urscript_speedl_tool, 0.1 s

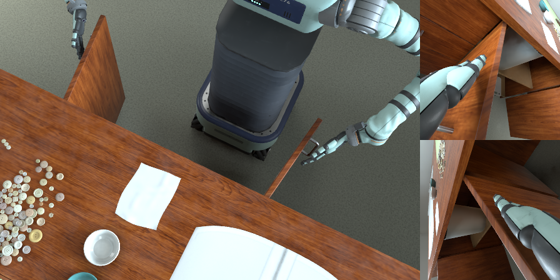R -296 1310 841, 75 -18 -64, -35 70 -61, 25, tips 47 87 62, 23 121 81, 4 129 85. L 395 1320 521, -86 17 48, 31 -57 76, 25, tips 46 -87 62, 23 -120 81, 4 -129 85. Camera 2067, 6 93 35, 100 -6 0

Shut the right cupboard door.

speedl(in_tool([-0.075, -0.022, 0.129, 0.02, 0.50, -0.18]), a=5) # right
rq_move(176) # right
set_thumb([0.000, 0.000, 0.000]) # right
set_index([0.000, 0.000, 0.000]) # right
set_middle([0.000, 0.000, 0.000]) # right
speedl(in_tool([0.000, 0.000, 0.000, 0.00, 0.00, 0.00]), a=5) # left
rq_move(177) # left
set_thumb([0.000, 0.000, 0.000]) # left
set_index([0.000, 0.000, 0.000]) # left
set_middle([0.000, 0.000, 0.000]) # left
